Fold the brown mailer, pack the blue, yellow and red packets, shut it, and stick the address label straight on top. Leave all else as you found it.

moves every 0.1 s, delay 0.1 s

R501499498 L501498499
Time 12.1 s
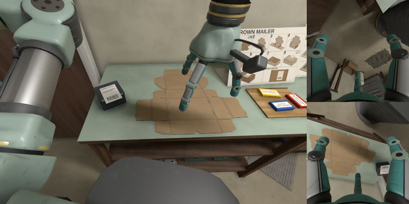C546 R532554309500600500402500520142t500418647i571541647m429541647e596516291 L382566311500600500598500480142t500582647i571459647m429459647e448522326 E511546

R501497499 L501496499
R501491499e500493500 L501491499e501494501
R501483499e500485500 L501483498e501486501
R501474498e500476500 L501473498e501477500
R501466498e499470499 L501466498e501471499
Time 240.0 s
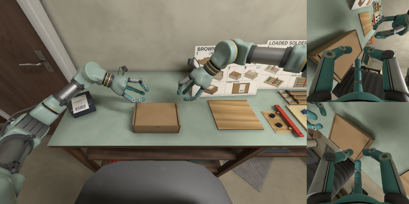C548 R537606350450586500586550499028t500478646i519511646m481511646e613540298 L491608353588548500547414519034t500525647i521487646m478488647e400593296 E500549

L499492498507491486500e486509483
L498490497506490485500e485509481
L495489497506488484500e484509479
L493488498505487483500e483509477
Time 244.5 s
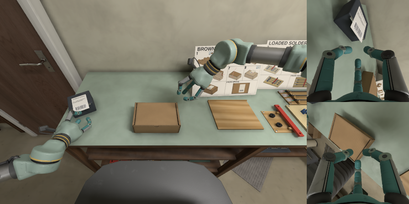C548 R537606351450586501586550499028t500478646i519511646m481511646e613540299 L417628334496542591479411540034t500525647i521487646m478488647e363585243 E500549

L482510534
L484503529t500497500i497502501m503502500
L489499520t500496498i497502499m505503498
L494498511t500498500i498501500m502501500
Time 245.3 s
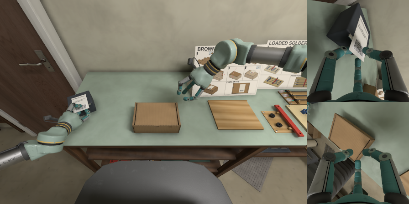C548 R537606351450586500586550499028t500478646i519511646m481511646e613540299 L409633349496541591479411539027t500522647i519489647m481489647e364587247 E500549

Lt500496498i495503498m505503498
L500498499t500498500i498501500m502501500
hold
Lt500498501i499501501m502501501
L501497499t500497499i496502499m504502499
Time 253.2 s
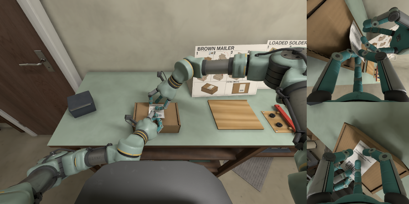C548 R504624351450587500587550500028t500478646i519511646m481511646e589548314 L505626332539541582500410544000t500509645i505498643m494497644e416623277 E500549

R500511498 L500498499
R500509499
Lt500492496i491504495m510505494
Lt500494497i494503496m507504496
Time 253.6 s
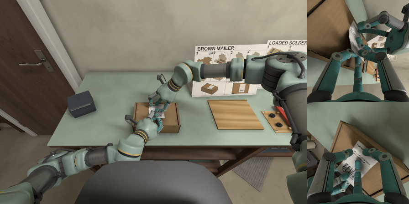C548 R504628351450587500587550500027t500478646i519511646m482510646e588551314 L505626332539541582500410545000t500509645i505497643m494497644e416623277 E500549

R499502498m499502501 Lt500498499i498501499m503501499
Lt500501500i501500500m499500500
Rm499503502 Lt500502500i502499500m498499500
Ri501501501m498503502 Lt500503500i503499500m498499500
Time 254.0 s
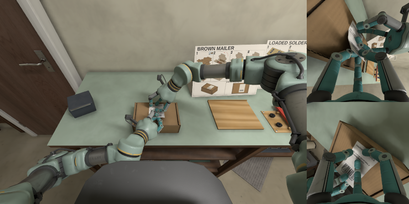C548 R504628351450587501587550500026t500478646i518510646m482509646e588551314 L505626332539541582500410545001t500510645i506497644m493496644e416623277 E500549

hold
Lt500501500
Rm498504501 L499499499500499500500
Ri501502502m498504502 Lt500502500i505499501m497498500
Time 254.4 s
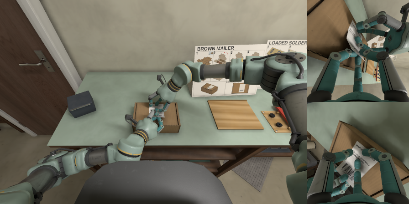C548 R504628351450587501587550500026t500478646i518510646m482509646e588551314 L506626332539541582500410544005t500513645i507495643m491495644e416623277 E500549

Lt500504501i508497502m495497501
Rm498504502 Lt500505501i511495503m494496502
Ri502503501 Lt500504501i510496503m495497502
Rm498504501 Lt500505501i506496502m494496501
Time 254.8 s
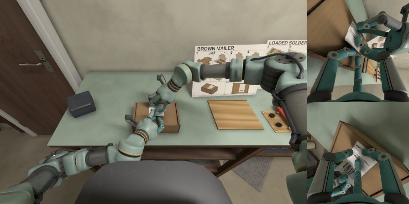C548 R504628351450587501587550500026t500478646i518510647m482510647e588551314 L505626332539541583500410544015t500516646i514493645m487493645e416623277 E500549

Rm497504501 Li502498501
Ri503503501
Rm497504501 Lt500501500
Ri503504502 Lt500503500i502499500m498499500
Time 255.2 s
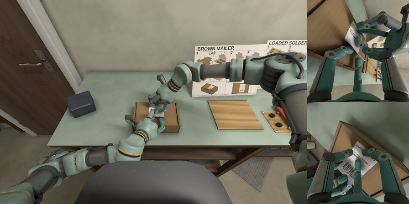C548 R504628351450587501587550500026t500478646i518510646m482510647e588551314 L505626332539541583500410545027t500521647i519489647m482489646e416623277 E500549

hold
hold
Ri504504502
Li501499500
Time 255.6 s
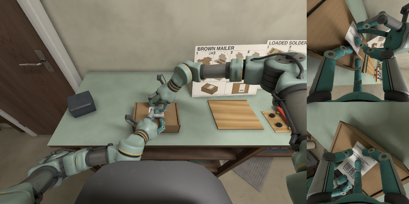C548 R504628351450587501587550500027t500478646i518510646m482511646e588551314 L505626332539541583500410545031t500524647i520489647m480488646e416623277 E500549

L500499498
L500498495
Rm497504502 L500498487i501499500
L500498480i501499500
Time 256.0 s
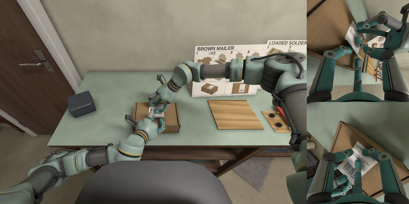C548 R504628351450587501587550500027t500478646i518510646m482511646e588551314 L505626332539541583500410545031t500524647i520489646m480488646e416623277 E500549

Ri505504502 L500498475
L500498474
Ri505505502 L500498480i499499500
hold
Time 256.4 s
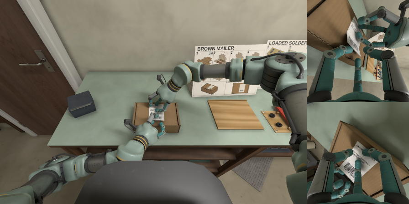C548 R504628351450587501587550500027t500478646i518510646m482511647e588551314 L505626326539541583500410545031t500524647i521489646m480488646e417626273 E500549

hold
hold
Rm496503501
hold
R501502497 L497498499500502500500
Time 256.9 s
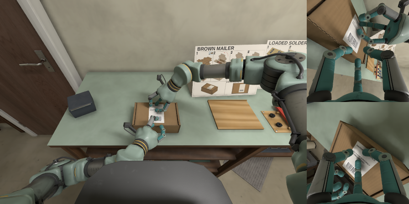C548 R504628351450587501587550500027t500478646i518511646m482511647e588551314 L505626323539541583500410545031t500524647i520488646m480488646e418627272 E500549

R501502492i505505503 L484494499500508500500
R500502486m496502502 L467489500500516500500
R500503481 L454484500500522500500
R499503478 L449481499500524499500
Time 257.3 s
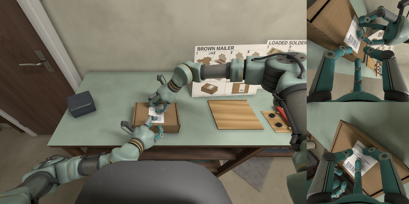C548 R504628350450587501587550500030t500478646i522510647m481512647e589551314 L502625323544541580503410544031t500524647i520488646m480488646e409623273 E500549

R499504475i499506501 L454482498500521499500
R500504473m498502501 L464486498500517499500
R501504469i497506500 L479490498500511500500
R502503468i496507500e504494498 L490494499
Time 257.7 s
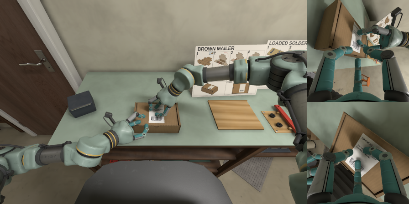C548 R504628344450587501587550500030t500478646i523510648m481511647e592549313 L488620323562541567513410543031t500524647i520488646m480488646e383600273 E500549

R502503475i496507500e502496499 L497497499
hold
Ri497506500m499501501
hold
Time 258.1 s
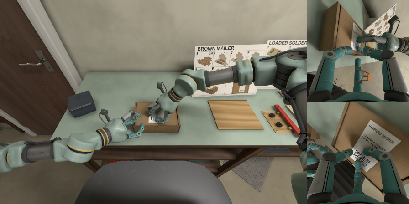C548 R504628337450587501587550500029t500478646i520511647m480511647e593547312 L485619323565541564515410542031t500524647i520488646m480488646e378595272 E500549

Ri497505501
Ri498505501
R502499497
R511485498m499501500 L497498500500501500500
R522469500 L492496502500502500500
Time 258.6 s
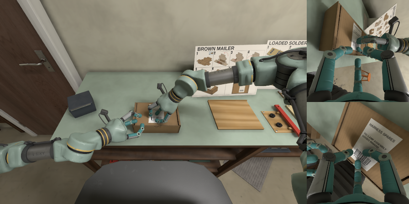C548 R504628336450587501587550500027t500478646i518512646m481511647e593547312 L485619323565541564515410542031t500524647i520488646m480488646e378595272 E500549

R538459503i501501500m500500499 L481494505500504500500
R550459504i502496499m501499499 L470491508500506500500
R558464504 L461489510500508500500
R562467505i501497500 L457488511500509500500
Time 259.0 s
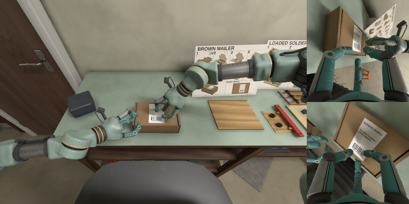C548 R514619337451587501587549500029t500478646i517514647m481512647e602541307 L481618324567541562516411542031t500524647i520488646m480488646e374589269 E500549

R563469506 L456487512500509500500
R562470506i500499500 L457487512500509500500
R555473505 L461488511500507499500
R546477504 L467489510500506499500
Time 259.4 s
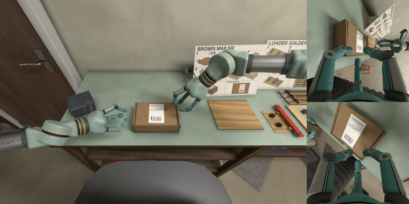C548 R533609339450587501587550500028t500478646i519511647m481511646e616538296 L467615328573542555521411540031t500524647i520488646m480488646e364573263 E500549

R540480503e517492481 L472491508500505499500
R531484502 L478492507501504500500
R521489501 L485494504
hold
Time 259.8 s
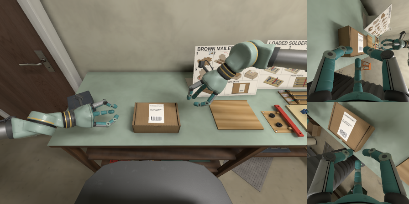C548 R547602340450587501587550500028t500478646i519511646m481511646e623536289 L458612331576541550523411538031t500524647i520488646m480488646e361560262 E500549

hold
hold
hold
R500499499
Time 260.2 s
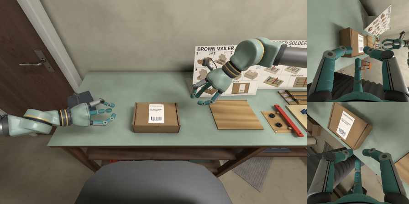C548 R549601340450587500587550500028t500478646i519511646m481511646e624535287 L456611332577541550523410538031t500524647i520488646m480488646e361557262 E500549

hold
hold
hold
hold
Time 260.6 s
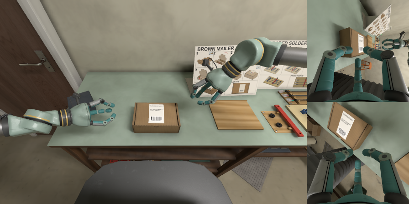C548 R549601341450587500587550500028t500478646i519511646m481511646e624535287 L456611332577541550523410538031t500524647i520488646m480488646e361557262 E500549

hold
hold
hold
hold
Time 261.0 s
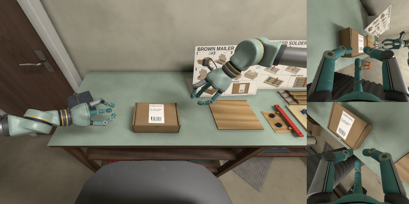C548 R549601341450587500587550500028t500478646i519511646m481511646e624535287 L456611331577541550523410538031t500524647i520488646m480488646e361557262 E500549

done
